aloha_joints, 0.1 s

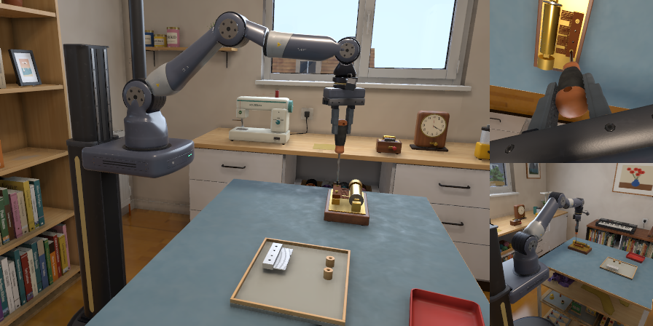R joints -4 61 33 0 85 -118, 697 45 240, 1 1 -100, -85 -53 -1, 31. Torso joints 580. Base. Camera 779 -1085 422, -31 92 -26, 95 32 2
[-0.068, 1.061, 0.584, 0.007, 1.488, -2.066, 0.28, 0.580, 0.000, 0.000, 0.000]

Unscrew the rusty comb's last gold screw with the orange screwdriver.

[-0.066, 1.066, 0.578, 0.009, 1.493, -2.521, 0.19, 0.579, 0.000, 0.000, 0.000]
